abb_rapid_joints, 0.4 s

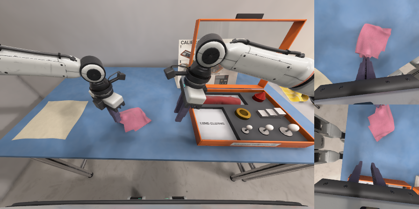R joints 89 36 -81 110 94 -91 -14, 411 -88 122, 0 14 -99, 100 -2 0, 34. L joints 114 40 -124 109 103 -68 31, 431 188 60, 0 0 -100, -52 -86 0, 2. Torso joints 350. Base. Head 0 48. Camera 149 0 477, 67 0 -74, 0 -100 0
T_ROB_R: MoveAbsJ [89.0,35.6,-80.5,110.4,94.2,-90.7,-13.7], vmax, fine, tool0;
T_ROB_R: g_MoveTo 33.8;
T_ROB_L: MoveAbsJ [114.4,39.5,-123.7,109.3,102.9,-67.9,30.7], vmax, fine, tool0;
T_ROB_L: g_MoveTo 1.8;
Set_torso [349.9];
Set_base [0.0,0.0,0.0];
Set_head [-0.1,47.9];

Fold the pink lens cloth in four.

T_ROB_R: MoveAbsJ [88.7,33.7,-80.8,109.5,93.7,-90.5,-14.4], vmax, fine, tool0;
T_ROB_L: MoveAbsJ [113.9,41.3,-123.2,109.3,103.2,-67.1,27.7], vmax, fine, tool0;
T_ROB_L: g_MoveTo 0.0;
